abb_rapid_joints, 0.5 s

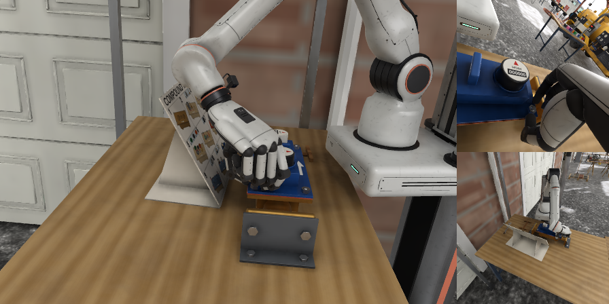R joints -13 30 103 7 91 -169, 460 208 108, -6 5 -100, -73 68 8, 13, tips 24 42 154, 25 91 156, 9 61 105, -14 57 94, -30 56 84. Torso joints 575. Base. Camera 629 937 516, -14 -91 -40, -99 12 6
MoveAbsJ [-12.9,30.4,102.7,7.1,91.0,-168.6], vmax, fine, tool0;
g_MoveTo 12.5;
Set_thumb [24.4,42.4,154.4];
Set_index [24.5,91.0,156.4];
Set_middle [9.2,61.5,104.9];
Set_ring [-14.1,57.0,94.1];
Set_little [-30.3,55.9,83.9];
Set_torso [575.3];
Set_base [0.0,0.0,0.0];

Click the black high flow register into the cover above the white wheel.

g_MoveTo 1.0;
Set_thumb [24.4,49.8,154.5];
Set_index [25.9,82.3,156.6];
Set_middle [9.2,61.8,104.4];
Set_ring [-14.4,56.6,93.4];
Set_little [-29.9,56.0,83.5];
Set_base [0.1,-0.1,0.0];
